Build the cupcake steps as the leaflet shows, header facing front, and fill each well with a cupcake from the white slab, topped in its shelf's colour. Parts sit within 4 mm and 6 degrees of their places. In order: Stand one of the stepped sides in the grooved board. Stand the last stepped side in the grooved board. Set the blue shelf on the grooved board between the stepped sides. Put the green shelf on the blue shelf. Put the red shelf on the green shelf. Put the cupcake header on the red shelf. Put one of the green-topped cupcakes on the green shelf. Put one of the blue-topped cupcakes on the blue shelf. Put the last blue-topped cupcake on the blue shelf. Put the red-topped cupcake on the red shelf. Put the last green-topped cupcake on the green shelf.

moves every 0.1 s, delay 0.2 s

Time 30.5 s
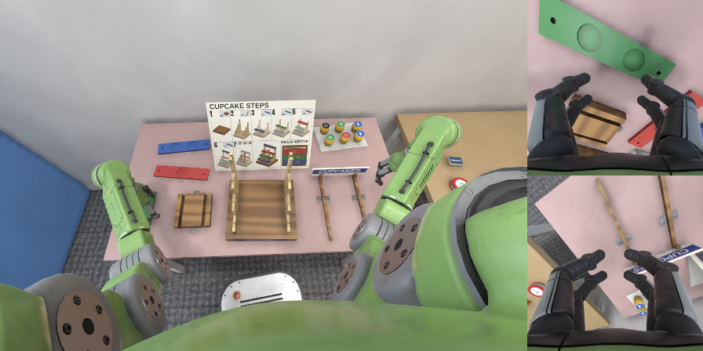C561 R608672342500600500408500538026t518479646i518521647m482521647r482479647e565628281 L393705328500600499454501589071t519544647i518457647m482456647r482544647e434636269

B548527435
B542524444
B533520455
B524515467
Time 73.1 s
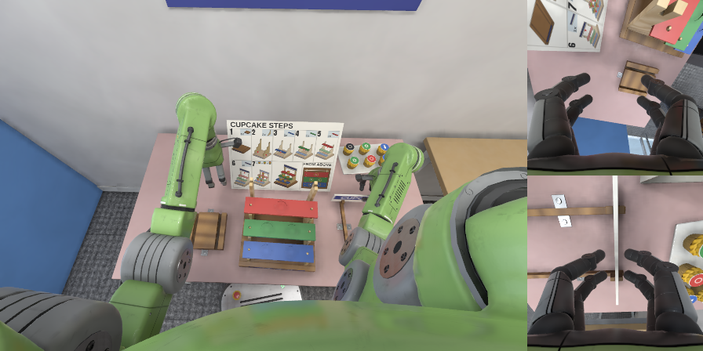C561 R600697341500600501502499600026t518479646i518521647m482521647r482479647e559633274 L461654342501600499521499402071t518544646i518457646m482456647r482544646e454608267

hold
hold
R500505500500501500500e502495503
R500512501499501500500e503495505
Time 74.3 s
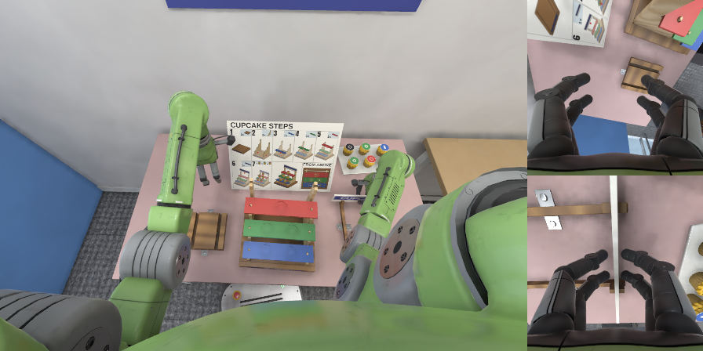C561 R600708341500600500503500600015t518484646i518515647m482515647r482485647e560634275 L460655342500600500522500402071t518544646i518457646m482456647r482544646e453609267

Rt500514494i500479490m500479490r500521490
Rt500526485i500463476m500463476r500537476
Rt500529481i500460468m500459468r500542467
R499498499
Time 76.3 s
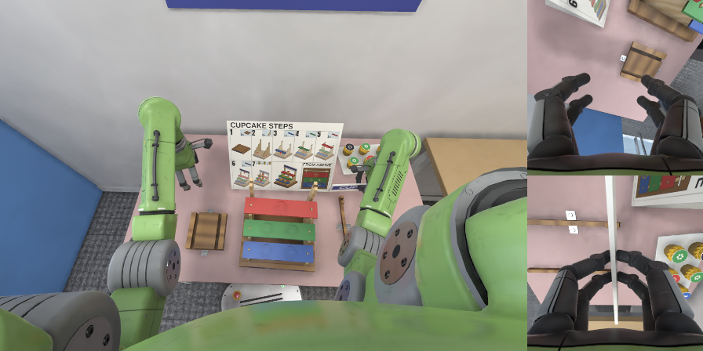C561 R588682345501600501494500600000t518492643i518507643m482507644r482492644e556627275 L440655337501600500531500405071t518544646i518457646m482456647r482544646e448609262

R452477515500493501500 L453501487500493501500
R452477514499493501500 L453500486500492501500
R451477514499493501500 L453500486500492501500
R452477514500494501500 L453500486500493501500
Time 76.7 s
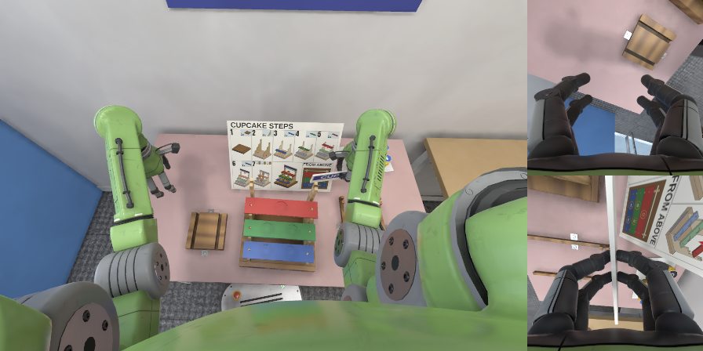C561 R565670352501600500483500598000t518492643i518507643m482507644r482492644e552622277 L416656330500600500543500410071t518544646i518457646m482456647r482544646e443610260

R454476514500494501500 L454500487500494501500
R457476513500494501500 L458500488500494501500
R466480510500496501500 L467500490500496501500
R477485506500497501500 L478499493500497501500
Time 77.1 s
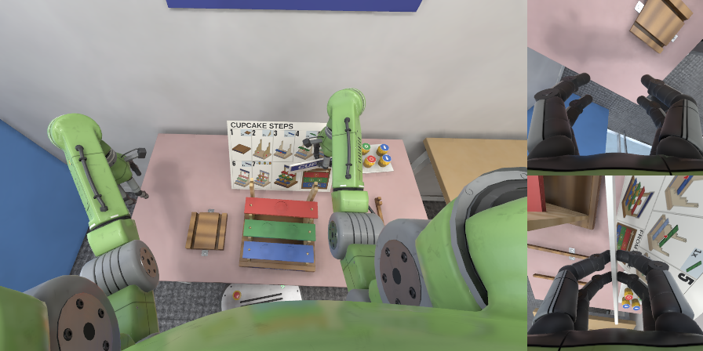C561 R545660358501600500473500596000t518492643i518507643m482507644r482492644e548615283 L397656325500600500552500414071t518544646i518457646m482456647r482544646e437609261

R489492502 L490499496
R498497500
hold
hold
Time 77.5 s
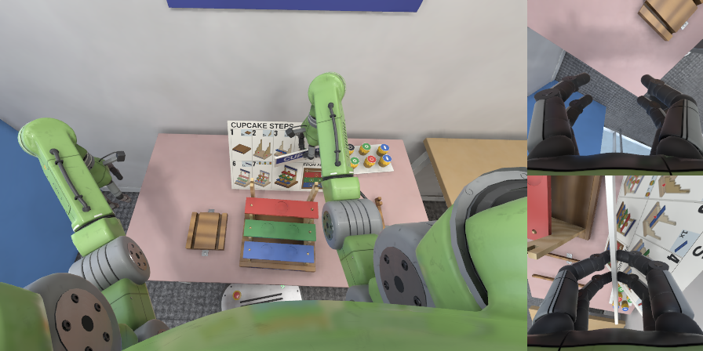C561 R539656360500600500471500596000t518492643i518507643m482507644r482492644e546612286 L391656323500600500554500416071t518544646i518457646m482456647r482544646e435609261

hold
hold
R501499499
R502500499 L501499499
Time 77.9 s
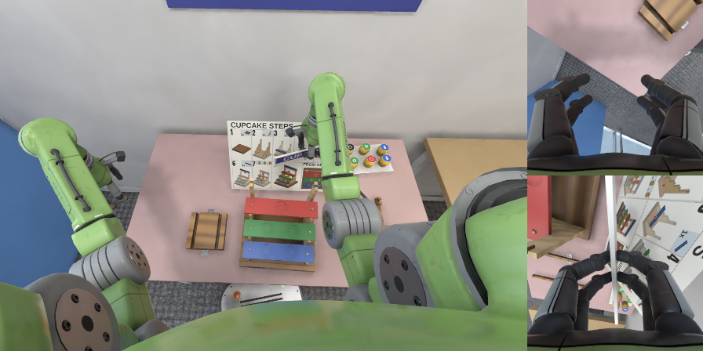C561 R538656360500600500471500596000t518492643i518507643m482507644r482492644e546612286 L391656323500600500554500416071t518544646i518457646m482456647r482544646e435609261

hold
R501499499
hold
hold
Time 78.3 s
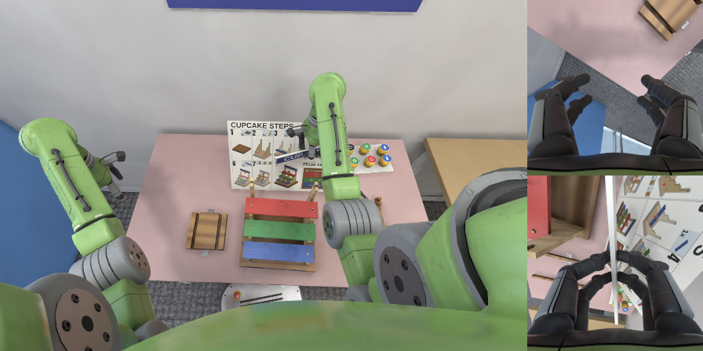C561 R539656360500600500471500596000t518492643i518507643m482507644r482492644e546613286 L391656323500600500554500416071t518544646i518457646m482456647r482544646e435609261

B499497501
B497490504
B494479509
B490468513
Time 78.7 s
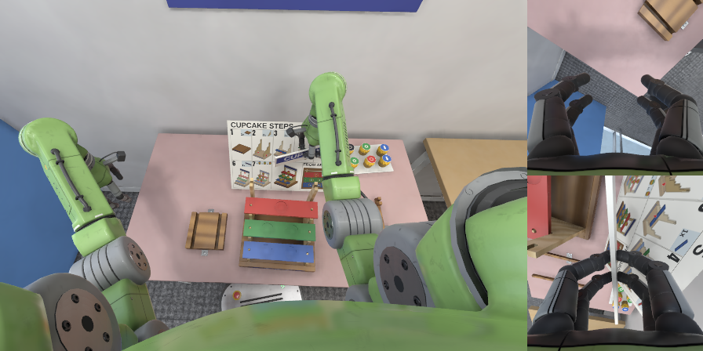C561 R540656360500600500471500596000t518492643i518507643m482507644r482492644e548612285 L391656323500600500554500416071t518544646i518457646m482456647r482544646e436609261

B487459517
B485451520
L504498499500500500500 B484445523
L501500500 B483442524
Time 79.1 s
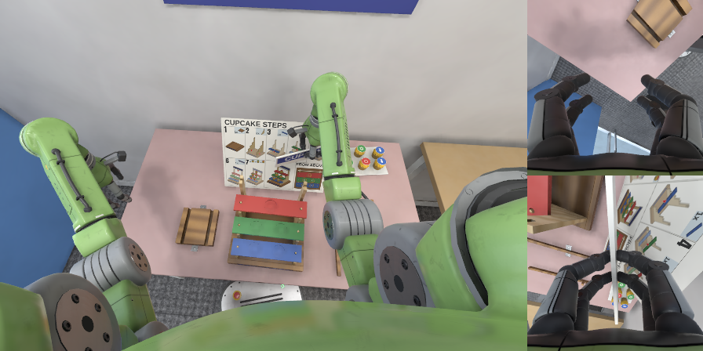C561 R540656360500600500471500596000t518492643i518507643m482507644r482492644e547613286 L392656323500600500554500416071t518544646i518457646m482456647r482544646e436609261

B482439525
B482439525
B483442525
B484447523
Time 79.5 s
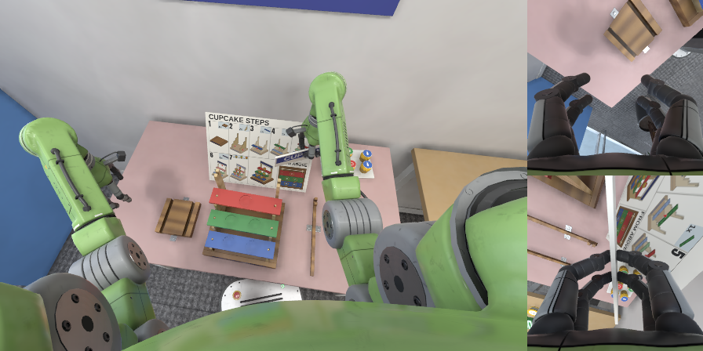C561 R539656360500600500471500596000t518492643i518507643m482507644r482492644e543613286 L391656323500600500554500416071t518544646i518457646m482456647r482544646e432609263

B485452520
B487459517
B490469513
B494479508
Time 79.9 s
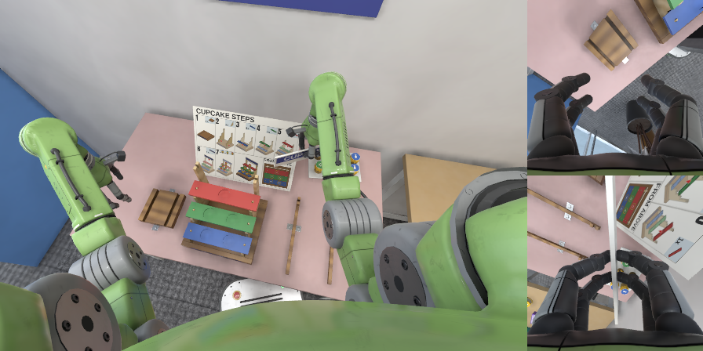C561 R538656361499600500471500596000t518492643i518507643m482507644r482492644e544613286 L390656323500600500554500416071t518544646i518457646m482456647r482544646e433609262

B497490504
hold
hold
hold
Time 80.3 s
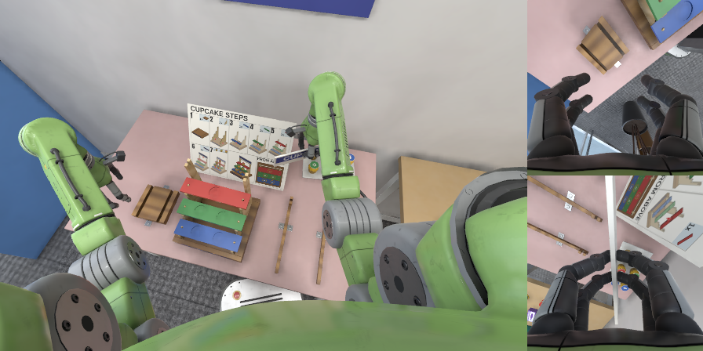C561 R538656360500600500471500596000t518492643i518507643m482507644r482492644e544612286 L390656323500600500554500416071t518544646i518457646m482456647r482544646e433609262

hold
hold
hold
hold
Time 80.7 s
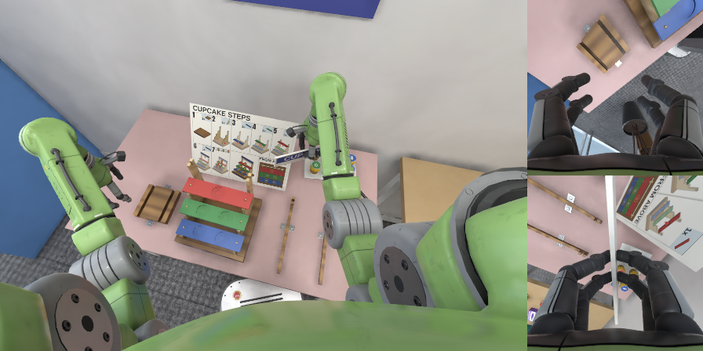C561 R539656360500600500471500596000t518492643i518507643m482507644r482492644e547613286 L391656323500600500554500416071t518544646i518457647m482456647r482544646e435609262

hold
hold
R490497496501502500500
R479494492502504500500
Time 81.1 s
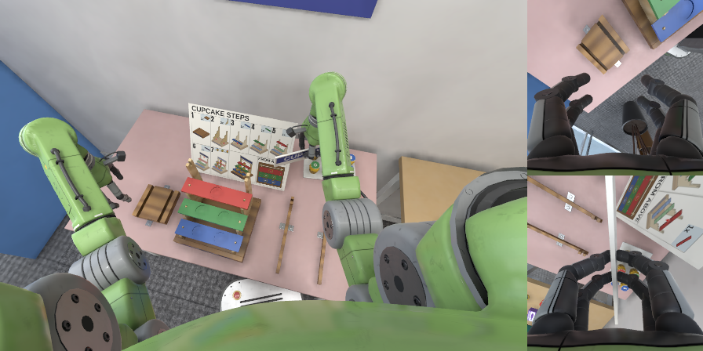C561 R539656360500600500471500596000t518492643i518507643m482507644r482492644e546613286 L391656323500600500554500416071t518544646i518457646m482456647r482544646e435609261

R467490488502506501500
R458487485503508501500
R453484484504509501500
R451483483504510502500
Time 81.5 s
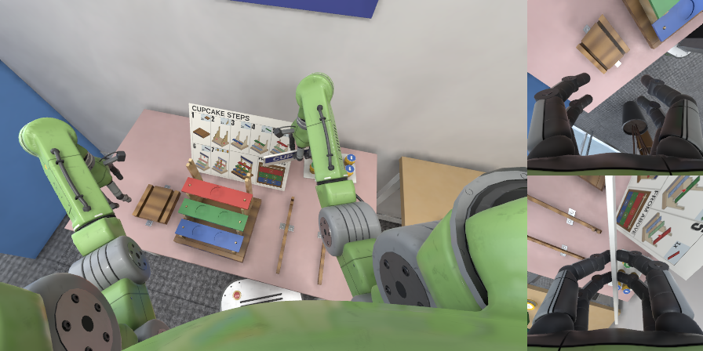C561 R525652356500600504480496598000t518492643i518507643m482507644r482492644e543611281 L391656323500600500554500416071t518544646i518457646m482456647r482544646e435609261

R451483482504511502500e488496492
R452483482504511501500e486498495
R452482482504511501500e485495498
R452481483505511501500e482494500
